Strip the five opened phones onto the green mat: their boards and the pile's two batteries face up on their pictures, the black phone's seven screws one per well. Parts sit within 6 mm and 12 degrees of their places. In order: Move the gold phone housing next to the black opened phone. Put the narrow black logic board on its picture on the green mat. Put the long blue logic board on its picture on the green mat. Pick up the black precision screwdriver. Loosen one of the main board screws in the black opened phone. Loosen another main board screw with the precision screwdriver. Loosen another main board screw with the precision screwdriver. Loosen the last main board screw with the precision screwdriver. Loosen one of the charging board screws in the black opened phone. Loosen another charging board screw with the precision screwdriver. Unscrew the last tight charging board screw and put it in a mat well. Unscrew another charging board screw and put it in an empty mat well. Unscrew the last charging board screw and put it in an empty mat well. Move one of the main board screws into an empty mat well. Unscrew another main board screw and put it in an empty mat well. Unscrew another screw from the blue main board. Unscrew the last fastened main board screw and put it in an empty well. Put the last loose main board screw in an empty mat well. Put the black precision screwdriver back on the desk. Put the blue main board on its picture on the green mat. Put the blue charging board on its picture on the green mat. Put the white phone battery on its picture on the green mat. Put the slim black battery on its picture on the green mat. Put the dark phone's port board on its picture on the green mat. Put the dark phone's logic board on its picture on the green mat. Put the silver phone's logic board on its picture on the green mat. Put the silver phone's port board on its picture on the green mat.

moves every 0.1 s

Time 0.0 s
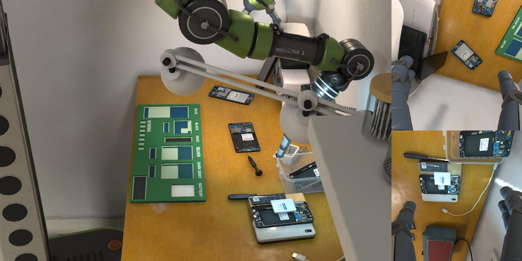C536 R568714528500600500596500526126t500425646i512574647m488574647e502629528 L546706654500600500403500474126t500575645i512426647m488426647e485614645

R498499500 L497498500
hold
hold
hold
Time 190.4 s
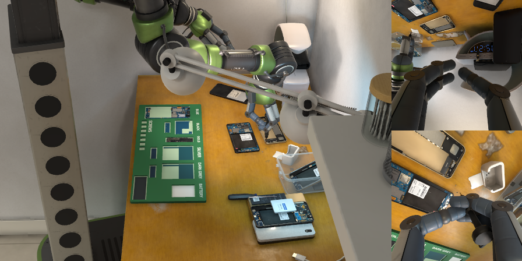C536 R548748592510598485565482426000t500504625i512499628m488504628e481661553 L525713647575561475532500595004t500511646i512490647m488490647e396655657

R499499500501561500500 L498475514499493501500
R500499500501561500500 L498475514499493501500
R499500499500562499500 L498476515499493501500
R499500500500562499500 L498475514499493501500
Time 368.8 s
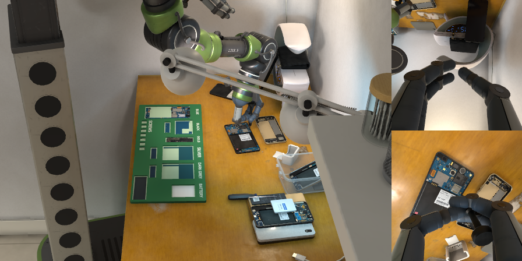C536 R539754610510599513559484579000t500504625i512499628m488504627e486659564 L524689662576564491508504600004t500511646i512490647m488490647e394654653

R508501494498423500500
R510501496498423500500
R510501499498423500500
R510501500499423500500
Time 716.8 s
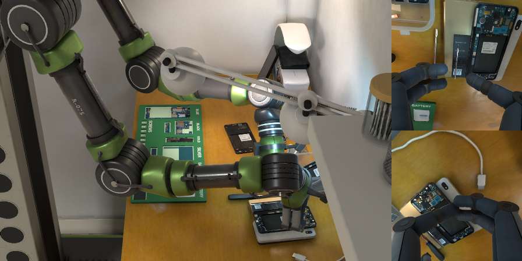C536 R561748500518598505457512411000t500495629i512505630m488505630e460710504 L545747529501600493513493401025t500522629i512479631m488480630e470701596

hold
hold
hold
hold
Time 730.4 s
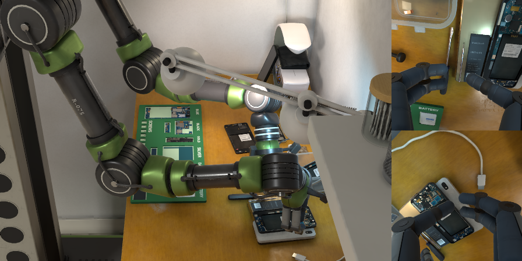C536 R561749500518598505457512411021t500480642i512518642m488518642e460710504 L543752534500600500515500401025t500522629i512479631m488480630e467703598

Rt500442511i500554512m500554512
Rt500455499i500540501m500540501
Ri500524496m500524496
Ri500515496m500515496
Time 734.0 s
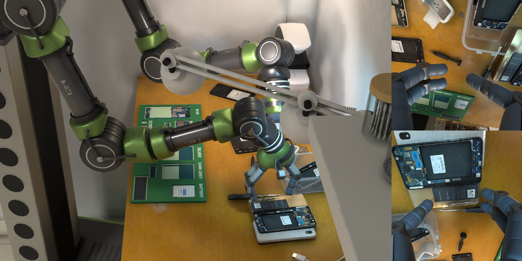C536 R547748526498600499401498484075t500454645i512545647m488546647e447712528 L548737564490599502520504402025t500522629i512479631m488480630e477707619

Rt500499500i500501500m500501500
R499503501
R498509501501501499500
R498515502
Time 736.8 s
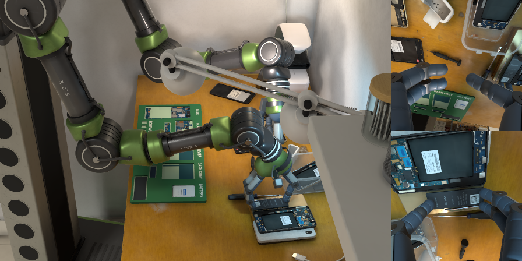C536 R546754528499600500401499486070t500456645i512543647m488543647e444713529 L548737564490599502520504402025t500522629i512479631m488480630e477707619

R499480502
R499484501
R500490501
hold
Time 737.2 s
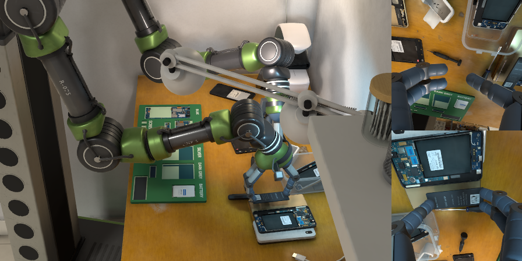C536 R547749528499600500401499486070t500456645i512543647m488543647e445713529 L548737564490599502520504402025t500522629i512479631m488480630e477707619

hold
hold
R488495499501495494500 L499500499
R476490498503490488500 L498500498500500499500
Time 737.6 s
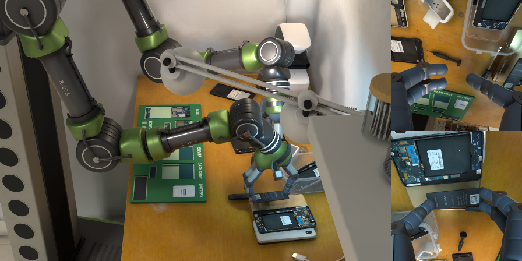C536 R545749528502600501401502483070t500456645i512543647m488543647e444713529 L548737564490599502520504402025t500522629i512479631m488480630e477707619

R460485496507483481500 L498500496
R451481496510479477500 L497500495501501498500
R444481497512477475500 L498500494501501498500
R443481501513476475500 L499501494501501498500
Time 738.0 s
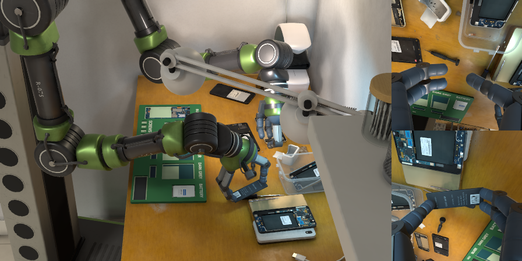C536 R529743527526595515412530463070t500456645i512543647m488543647e421717529 L547737562492600503519505402025t500522629i512479631m488480630e477707618

R444484506508473481500 L499501494500501498500
R447487511502469487500 L499501494500501498500
R449491516495466492500 L499501494500501498500
R449495520491464494500 L499501495500501498500
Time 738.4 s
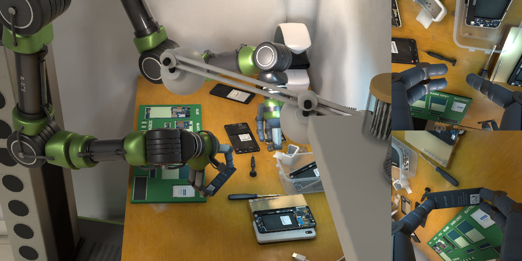C536 R512738531533590528436543436070t500456645i512543647m488543647e405715535 L548738560494600503518504402025t500522629i512479631m488480630e477707617

R448499523489463494500 L499501495500501498500
R447502524488463494500 L498501495501501498500
R447506524489464494500 L498500494501501498500
R447510523489467497500 L498500494501501498500
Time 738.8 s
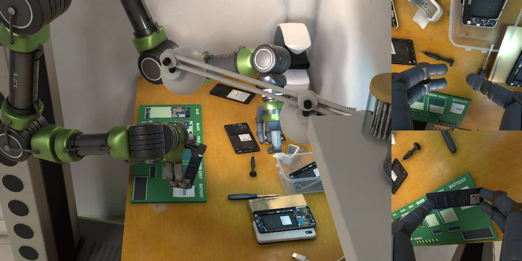C536 R494739539529592528472536411070t500456645i512543647m488543647e396713539 L547738558496600504517505402025t500522629i512479631m488480630e476707616

R445515521486473504500 L498501494500501498500
R444520520482479511500 L499501494500501498500
R443524518479483516500 L499501495500501498500
R445526516478485516500 L499500495500501498500
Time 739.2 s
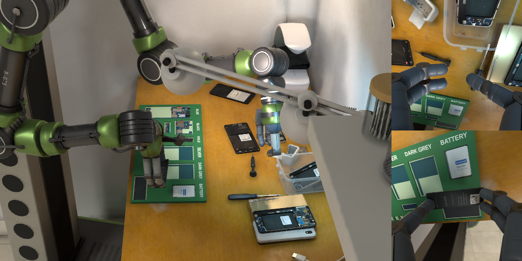C536 R475746545512598514493515401070t500456645i512543647m488543647e385710538 L547739556498600505516505401025t500522629i512479631m488480630e476707616

R454523512481488513500 L498500495
R465518508485491509500 L498501496
R480511504492495506500 L499500498500500499500
R490505502496497503500
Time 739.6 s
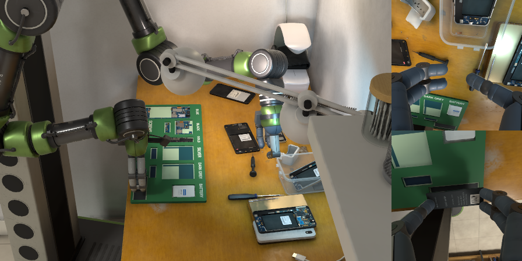C536 R464752547501600498502498400070t500456645i512543647m488543647e378708529 L547739555499600505515505401025t500522629i512479631m488480630e476707615

hold
hold
hold
R500506502
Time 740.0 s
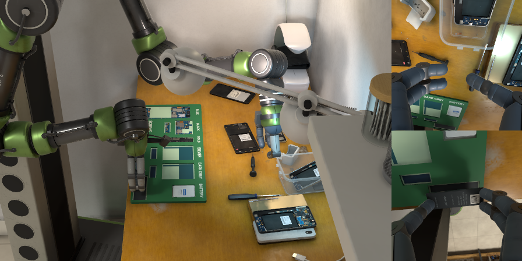C536 R463753547500600497503497400070t500456645i512543647m488543647e378708528 L547739555500600505515505401025t500522629i512479631m488480630e475707615

R501512503
R501515503
R501514502
R500510501
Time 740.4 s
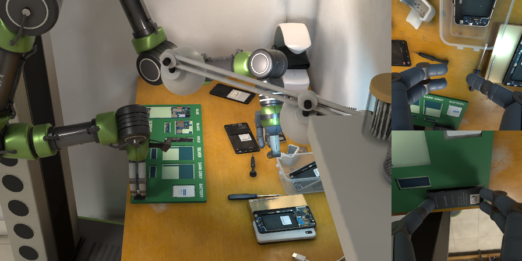C536 R464757548500600498503498400070t500456645i512543647m488543647e378708528 L547739555500600505515505401025t500522629i512479631m488480630e475707615

R500507501
R499504500
hold
hold
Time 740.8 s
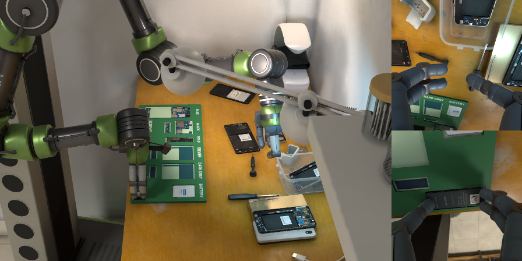C536 R464759548500600498503498400070t500456645i512543647m488543647e378708528 L547739555500600505515505401025t500522629i512479631m488480630e475707615

hold
hold
Rt500506500i500495500m500495500
Rt500501500i500499500m500499500
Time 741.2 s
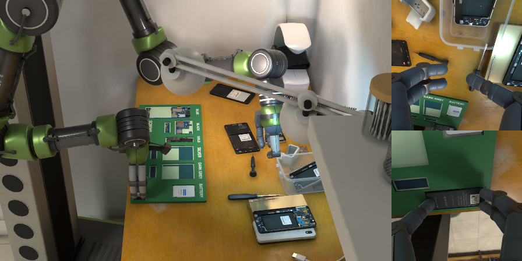C536 R464759548500600498503498400070t500456645i512543647m488543647e378708528 L547739555500600505515505401025t500522629i512479631m488480630e475707615

Rt500498500i500502500m500502500
Rt500497500
Ri500503500
R500499501i500502500
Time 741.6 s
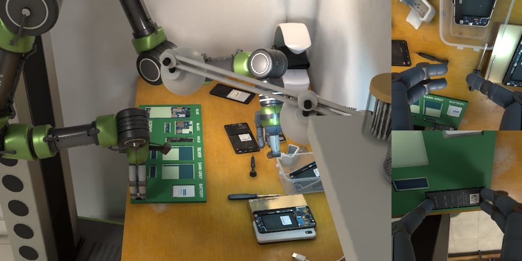C536 R464759548500600498503498400073t500455645i512545647m488545647e378708528 L547739555500600505515505401025t500522629i512479631m488480630e475707615

R500496501i500501500
R500491501t500498500
R499483501t500499500
R499476501
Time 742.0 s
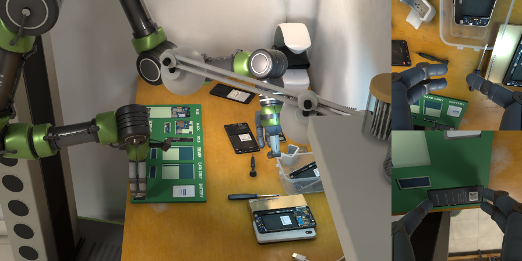C536 R464755548500600498503498400075t500453645i512545647m488545647e379708528 L547739555500600505515505401025t500522629i512479631m488480630e475707615

R499480501
R499488500
hold
hold
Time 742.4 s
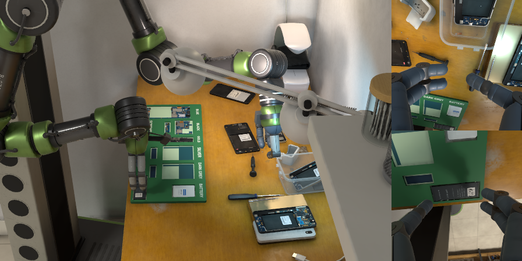C536 R464751548500600498503498400075t500453645i512545647m488545647e379708528 L547739555500600505515505401025t500522629i512479631m488480630e475707615

hold
R512498496501505503500t500504500i500496500m500496500 Lt500504500i500496500m500496500
R527497490501511505500t500512500i500488500m500488500 Lt500507500i500493500m500493500
R544496483501518508500t500512500
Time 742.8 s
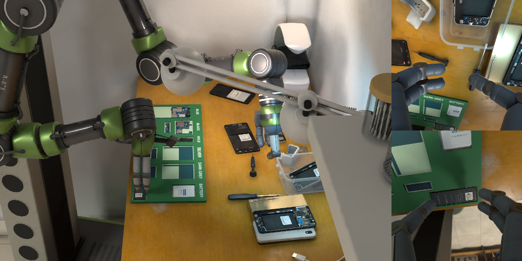C536 R469751546496600499496499400061t500460645i512539647m488538647e383710529 L547739555500600505515505401035t500526630i512475631m488475630e475707615

R555496479501522511500t500512500i500488500m500488500
R561495476502524512500t500512500i500488500m500488500 L499499500
R563493475503525512500t500512500i500488500m500488500
R563493474504526511500t500512500i500487500m500487500
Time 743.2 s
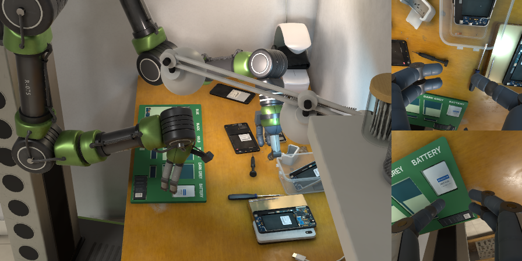C536 R489749538483598505468499405032t500475646i512525647m488524647e407716531 L547739555500600505516505401039t500529629i512473631m488473630e475707615

R563493474505526511500t500512500i500488500m500488500 L499498501
R563494474506526510500t500504499i500497499m500497499
R563494474506525510500t500502500i500497500m500497500
R563494474507525509500t500502499i500498499m500498499
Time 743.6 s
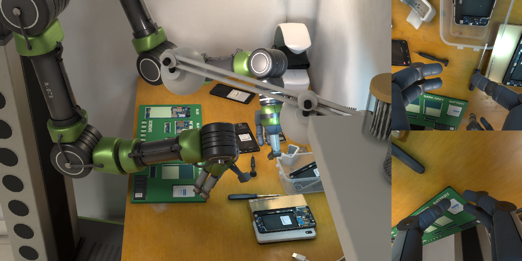C536 R511747529473595518441499419018t500482645i512517647m488517647e431716526 L547739555500600505515505401039t500529629i512473631m488473630e475707615

R562494474508525509500t500506499i500495499m500495499 L499498500
R562494474509526508500t500501500i500499500m500499500
R561494474509526507500t500502499i500498499m500498499 L498499499500501500500
R561494474509526506500t500499501i500499501m500500501 L497502489501505498500
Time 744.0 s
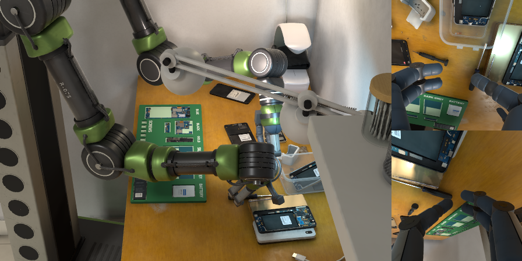C536 R532746520472588537420499440011t500486644i512514646m488514646e451710519 L547739554500600505515505401039t500529629i512473631m488473630e475707615

R561494473510525505500t500501500i500499500m500499500 L496505477502510495500
R561494473510525505500t500504499i500497499m500497499 L495507467503514493500
R559494474510525504500t500500501i500500501m500500501 L495508462503517491500
R547496480508520502500i500501501m500501501 L494509460502518491500
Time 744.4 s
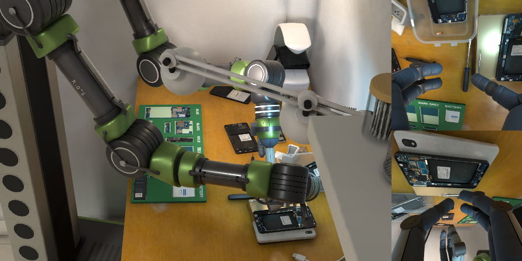C536 R553744512479581555406499466010t500487645i512513647m488513647e467701510 L546741543509599508499508400039t500529629i512473631m488473630e476706610

R532498487506514501500 L494509460501518490500
R516499495t500499500 L494509461500517490500
R506500499 L494509461500514489500
L494509461499507487500
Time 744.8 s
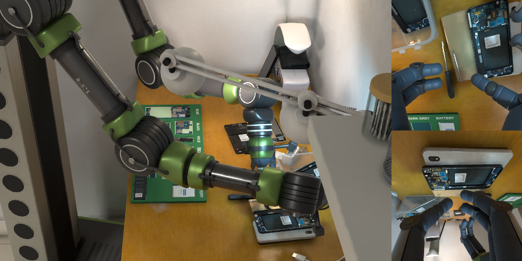C536 R560743509484578560403500474012t500485645i512514647m488514647e472696506 L544745529522597506481510402039t500529629i512473631m488473630e475704605

R499501501 L494509461497499485500
L493509461496493483500
L493509462496491483500
R499500501500501500500 L494507467497492485500
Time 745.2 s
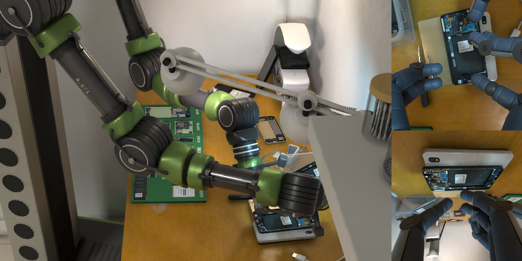C536 R559744509484579560403500474012t500485645i512514647m488514647e472696506 L543748516539592505490510401039t500529629i512473631m488473630e471703600

R499500501 L495505475497494488500
L497503486
hold
hold
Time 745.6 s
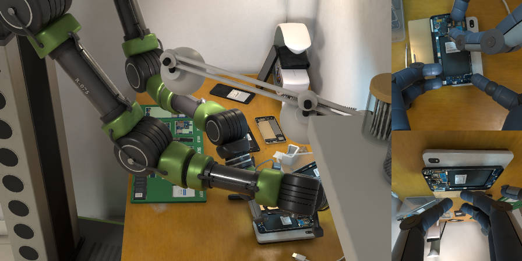C536 R559744509484578560403500475012t500485645i512514647m488514647e472696506 L542749511546588505495508400039t500529629i512473631m488473630e469703597

hold
hold
hold
L499499502
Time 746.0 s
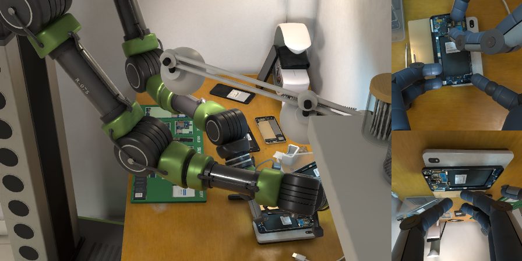C536 R559744509484578560403500475012t500485645i512514647m488514647e472696506 L542749511546588505495508400039t500529629i512473631m488473630e469703597

hold
hold
L500499502
hold
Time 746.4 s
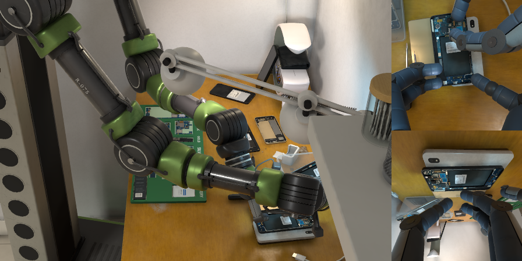C536 R559744509484578560403500475012t500485645i512514647m488514647e472696506 L542749511546588505495508400039t500529629i512473631m488473630e469703597

hold
R498504505 L499507501
R497509508 L499514500
R495514511 L499519500500500499500
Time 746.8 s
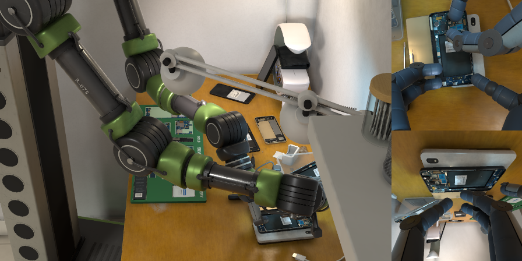C536 R559746511484578560403500475012t500485645i512514647m488514647e471697507 L542752511546588505495508400039t500529629i512473631m488473630e469703597

R496514511 L499519500
R496513511 L499515501
R496513509 L499511501
R497512507 L499508501500500500500
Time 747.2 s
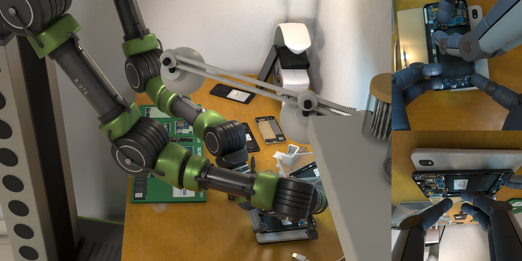C536 R558751514484578560403500475012t500485645i512514647m488514647e470698508 L542757511547588505495508400039t500529629i512473631m488473630e468703597

R498510504 L499506501
hold
R499502501
hold
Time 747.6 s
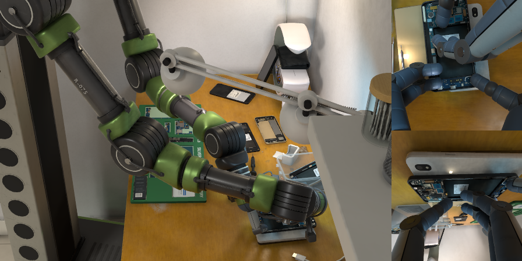C536 R558753514484578560403500475012t500485645i512514647m488514647e470699509 L542758511547588505495508400038t500528629i512473631m488473630e468703597

hold
L499502502
Lt500502501
Lt500502502
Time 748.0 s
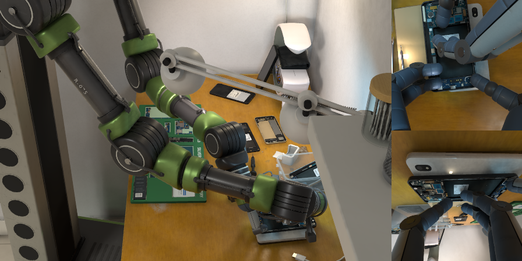C536 R558753514484578560403500475012t500485645i512514647m488514647e470699509 L542758511547588505495508400038t500528629i512473631m488473630e468703597

L499503502
hold
Lt500503502
hold
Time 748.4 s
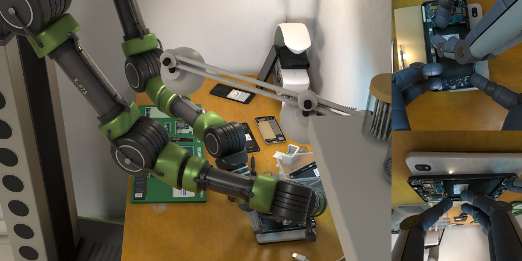C536 R558753514484579560403500475012t500485645i512514647m488514647e470699509 L542758511547588504495508400038t500527629i512473631m488473630e468703597

hold
Lt500501501i500505500m500505500
hold
Li500505500m500505500
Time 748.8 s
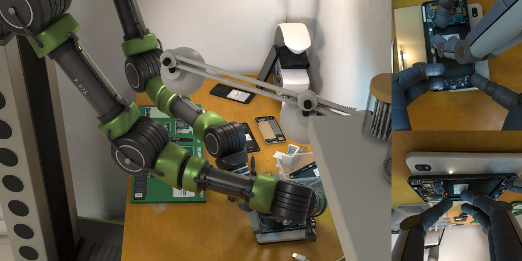C536 R558753514484579560403500475012t500485645i512514647m488514647e470699509 L542758511547588504495508400036t500528629i512476631m488474631e468703597

Lt500497499i500501499m500502499
Lt500489495i500505497m500507497
Lt500483491i500510495m500512495
Lt500482490i500510495m500515494
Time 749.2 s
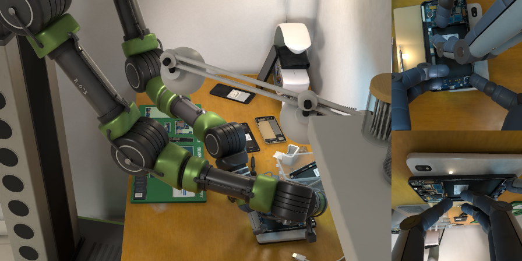C536 R558753514484578560403500475012t500485645i512514647m488514647e470699509 L542758510547588505495508400031t500526628i512484627m488472630e469703597

Lt500483491i500507497m500517494
Lt500484492m500519493
Li500501500m500520493
Li500501501
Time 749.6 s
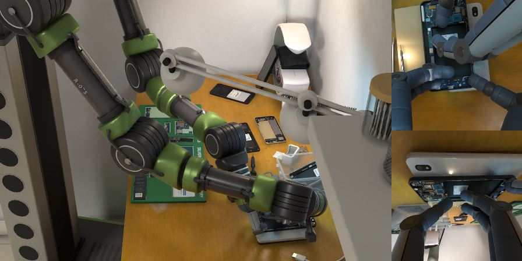C536 R558753514484579560403500475012t500485645i512514647m488514647e470699509 L542758511547588505495509401028t500525628i512488625m488471630e469703597

hold
hold
R500502501
R500504501
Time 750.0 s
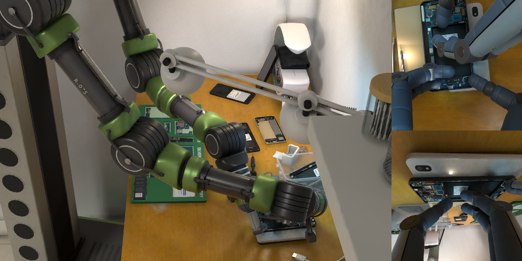C536 R558754514484578560403500475012t500485645i512514647m488514647e470699509 L542758511547588506495509401028t500524628i512489626m488471630e469703597

R500506501
R499507501
R499509501 L499501502
R499511500 L499499502
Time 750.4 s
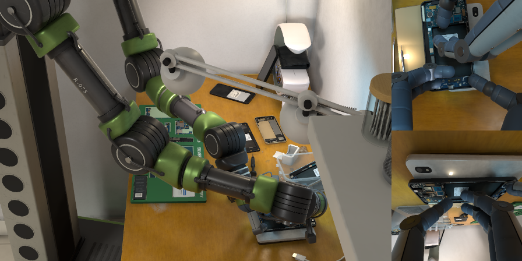C536 R558754514484578560403500475012t500485645i512515646m488514647e470698509 L542758511547588506495509401028t500525628i512489626m488471631e469702597

R499511500 L499498501
Ri500499501 L499497501
L499495501
L500493501
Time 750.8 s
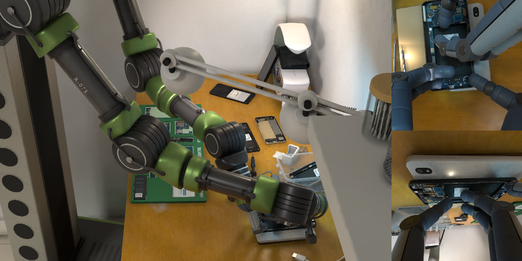C536 R558754514484578560403499475012t500485645i512514645m488514647e471698508 L542758511547588506495509401028t500525628i512489626m488472631e469702597

Ri500499502 L500489501
Ri500500503 L499489501t500486493i500499500m500519491
L500491500t500487494m500521489
Lm500522489
